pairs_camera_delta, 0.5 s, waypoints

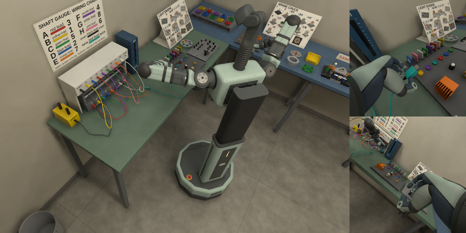R 510 -459 1691, -49 60 63, -80 -60 -5, 14, tips 14 21 90, 14 58 91, 6 37 62, -8 34 55. L -25 -350 1685, 35 17 92, 72 58 -38, 7, tips 15 -25 91, 15 -50 92, 6 -38 53, -8 -36 47. Base. Camera 2106, 8 -61 -79

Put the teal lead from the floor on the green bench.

R: position x=+0 y=+0 z=+0 thumb thumb_x=+0 thumb_y=+0 thumb_z=+0 index index_x=+0 index_y=+1 index_z=+1 middle middle_x=+0 middle_y=+0 middle_z=+0 ring ring_x=+0 ring_y=+0 ring_z=+0 | L: position x=-7 y=+2 z=+7 rotation rx=-0.5 ry=-3.5 rz=-2.4 grip=-7 thumb thumb_x=+1 thumb_y=-6 thumb_z=-2 index index_x=+1 index_y=+7 index_z=-3 middle middle_x=+0 middle_y=+0 middle_z=+0 ring ring_x=+0 ring_y=+0 ring_z=+0 | base forward=+0 left=+0 turn_left=+0.0
